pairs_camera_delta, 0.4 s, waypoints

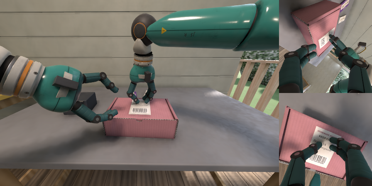R 7 27 382, -3 82 57, 92 -20 33, 18, tips 0 -17 144, 12 18 146, -12 18 146. L -78 21 263, 61 27 75, 7 -95 29, 48, tips 0 33 146, 12 -32 147, -12 -32 146. Base. Head 0 22. Camera 266, 0 -93 -37

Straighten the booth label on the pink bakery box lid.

R: position x=+0 y=+22 z=-43 rotation rx=-0.4 ry=+0.1 rz=-0.1 grip=+2 thumb thumb_x=+0 thumb_y=-2 thumb_z=+1 index index_x=+0 index_y=-1 index_z=+1 middle middle_x=+0 middle_y=+1 middle_z=+0 | L: position x=-60 y=-22 z=+2 rotation rx=+3.5 ry=+5.2 rz=+13.2 grip=+1 thumb thumb_x=+0 thumb_y=+1 thumb_z=+0 index index_x=+0 index_y=-1 index_z=+0 middle middle_x=+0 middle_y=-1 middle_z=+0 | base forward=+1 left=-1 turn_left=+0.0 | head pan=+0.2 tilt=-0.2
